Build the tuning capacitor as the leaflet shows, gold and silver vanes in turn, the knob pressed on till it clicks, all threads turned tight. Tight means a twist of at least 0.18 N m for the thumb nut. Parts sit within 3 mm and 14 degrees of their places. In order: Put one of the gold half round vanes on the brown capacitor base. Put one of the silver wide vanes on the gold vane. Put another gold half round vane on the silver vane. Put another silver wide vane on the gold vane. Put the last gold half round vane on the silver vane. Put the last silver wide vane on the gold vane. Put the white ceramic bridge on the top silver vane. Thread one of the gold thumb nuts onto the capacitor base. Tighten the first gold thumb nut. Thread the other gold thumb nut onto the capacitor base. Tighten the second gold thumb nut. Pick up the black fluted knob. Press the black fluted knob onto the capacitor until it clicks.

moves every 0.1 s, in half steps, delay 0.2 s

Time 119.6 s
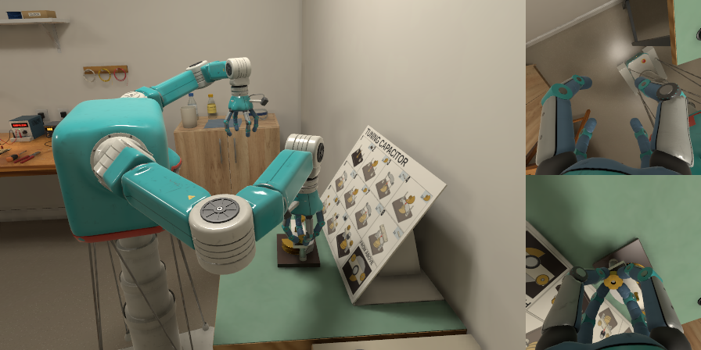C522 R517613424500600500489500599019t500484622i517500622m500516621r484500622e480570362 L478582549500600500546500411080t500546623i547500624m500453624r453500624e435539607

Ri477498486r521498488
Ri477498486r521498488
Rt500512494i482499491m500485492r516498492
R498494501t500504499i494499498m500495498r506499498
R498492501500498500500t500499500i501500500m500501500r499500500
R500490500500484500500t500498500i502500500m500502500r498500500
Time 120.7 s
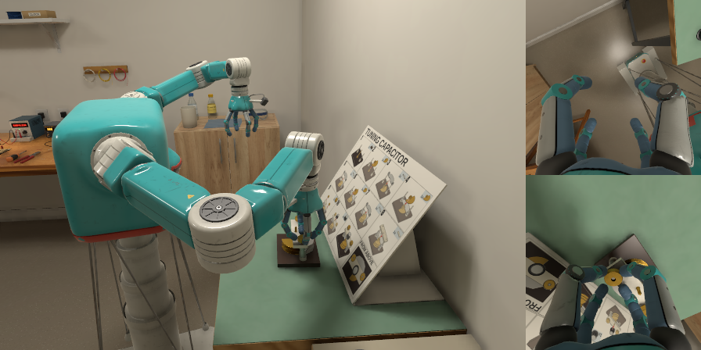C522 R517611424500600500492500600027t500479622i521500622m500520621r480500622e480570362 L477582549500600500546500411080t500546623i547500624m500453624r453500624e435539607

R497498500501384502500t500497500m500503501r497500501
R497498500501384502500t500498501i502500501
R498498501500384500500m500502501
R500498500500384500500r499500500
R499496498500384500500t500499500r499500500
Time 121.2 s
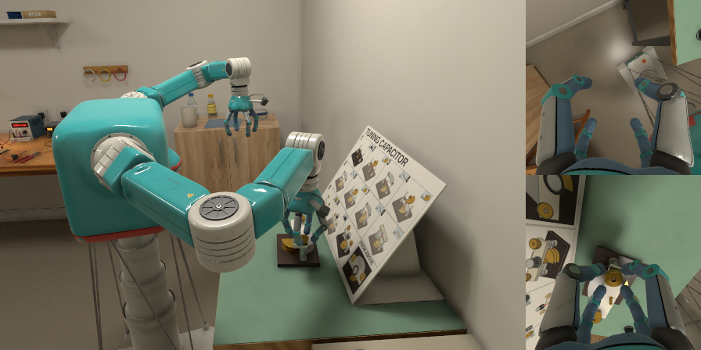C522 R517611424500600500405500532035t500476623i524500623m500524623r476500623e479569362 L478582549500600500546500411080t500546623i547500624m500453624r453500624e435539607

R497498500501384502500
R497498500501384502500
R499498498500384500500
R499496498500384500500
R499496498500384500500
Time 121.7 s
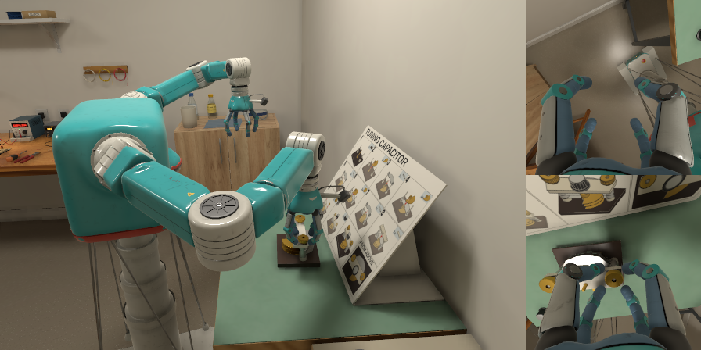C522 R517612424499600500426500432037t500475623i525500623m500525623r475500623e480569362 L478582549500600500546500411080t500546623i547500624m500453624r453500624e435539607

R500498500500384500500
R498498501501384502500
R497496500501384502500
R499496498500384500500
R499498498500384500500
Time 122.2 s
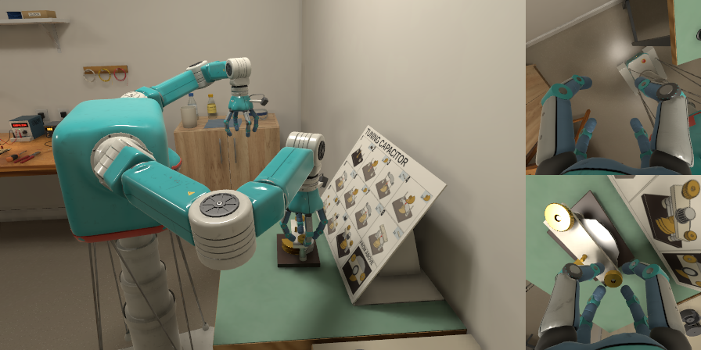C522 R517612424499600500525500403037t500474623i525500623m500525623r475500623e480568362 L478582549500600500546500411080t500546623i547500624m500453624r453500624e435539607

R498498501501386502500
R498498501501384502500
R499496498500384500500
R499496498500384500500
R499498498500392500500
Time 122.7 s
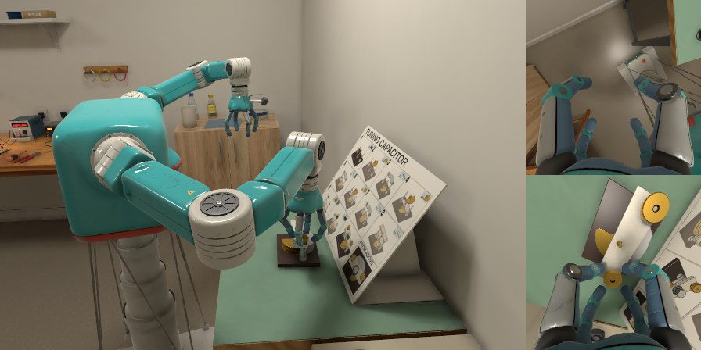C522 R517612424500600500597500475037t500474623i525500623m500525623r475500623e480568362 L478582549500600500546500411080t500546623i547500624m500453624r453500624e435539607

R498498501500432500500
R497498500500474500500
hold
hold
R500500500t500504500i496500500m500496500r504500500
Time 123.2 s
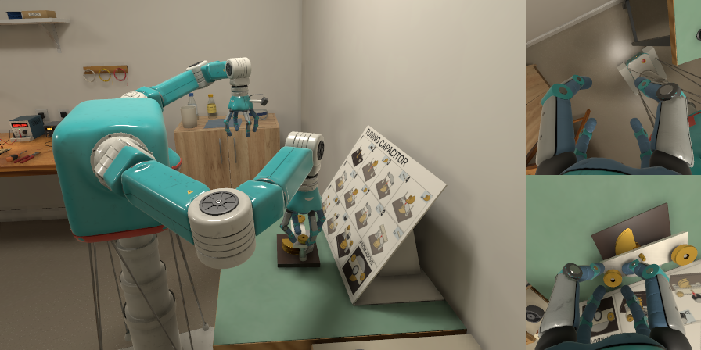C522 R517612424500600500593500537037t500474623i525500623m500525623r475500623e480567362 L478582549500600500546500411080t500546623i547500624m500453624r453500624e435539607

R500502500t500512500i488500500m500488500r512500500
R499502498500502500500t500512500
R497498500500506500500t500508497i488500495m500488495r511500496
R500498500500510500500t500516490i477500485m500477485r523500486
R500500500500514500500t500525481i465500471m500465471r534500472
R497500500500524500500t500527480i464500470m500465470r536500470
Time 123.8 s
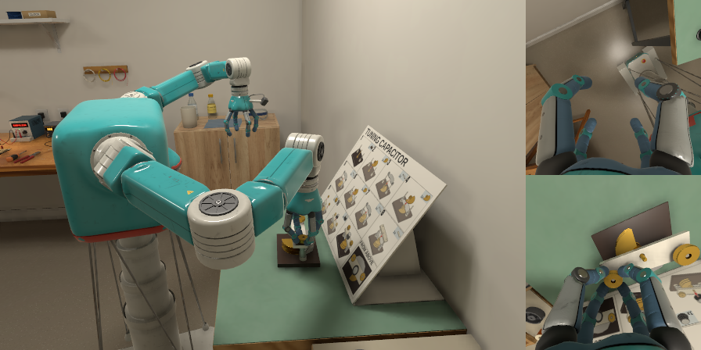C522 R517612424500600500594500535021t500482624i517500624m500517624r483500624e479568362 L477582549500600500546500411080t500546623i547500624m500453624r453500624e435539607

R499502498500536500500
R500502500500566500500t500525482r535500471
R500502500499596498500
R498502501499610498500m500466472
R498504501499614498500
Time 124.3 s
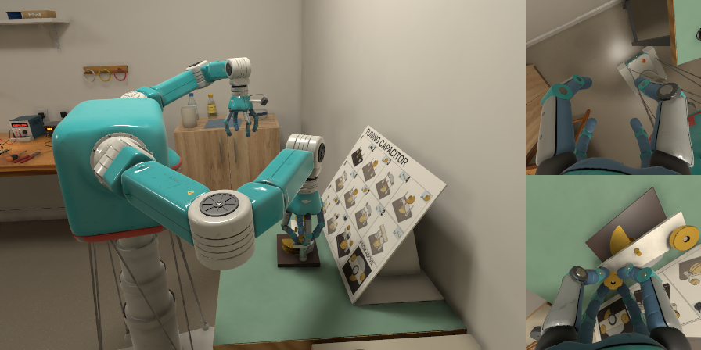C522 R517613424500600500600500504018t500484622i516500622m500515622r484500622e480568362 L477582549500600500546500411080t500546623i547500624m500453624r453500624e435539607

R498504501502614499500
R498504501502612499500
R498506501500614500500
R498506501500614500500
R498506501500612500500
